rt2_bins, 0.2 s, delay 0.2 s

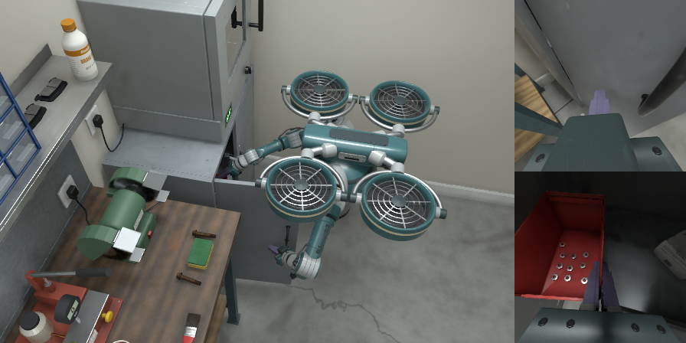R 546 -61 595, 72 16 -67, 18 -98 -3, 3. L 232 189 493, 61 -56 -56, -67 -74 0, 0. Camera 82 1182 2219, 13 -63 -77, -98 -21 0

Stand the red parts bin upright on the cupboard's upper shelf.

0 137 129 121 128 128 123 254 128 128 128 128 128 128 255
